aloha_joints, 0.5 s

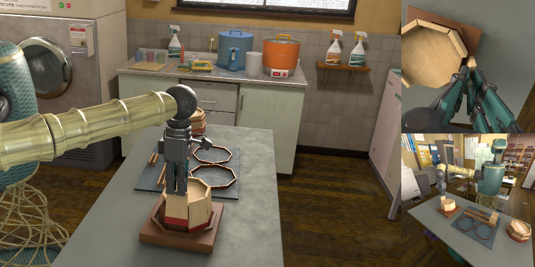R joints 151 76 35 109 -80 -94 53, 605 -562 185, -3 -7 -100, -45 -89 8, 8. Torso joints 539. Camera 428 -1408 724, 25 88 -40, 97 -25 4
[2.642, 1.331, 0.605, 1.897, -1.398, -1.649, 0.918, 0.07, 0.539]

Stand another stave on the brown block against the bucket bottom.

[2.623, 1.327, 0.595, 1.901, -1.406, -1.617, 0.921, 0.00, 0.539]
